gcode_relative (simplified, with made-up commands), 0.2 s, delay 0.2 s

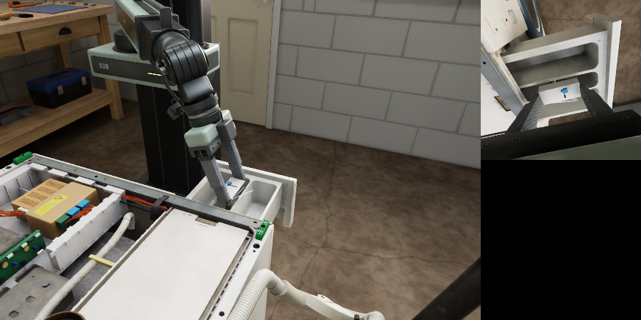R 479 534 14, -1 35 -94, -100 0 1, 69. Camera 1009 766 426, -79 -32 -52, -39 92 2

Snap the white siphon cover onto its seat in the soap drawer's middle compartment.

G91 G1 X-0.1 Y0.0 Z-2.1 A0.0 B0.0 C0.0 S58.9
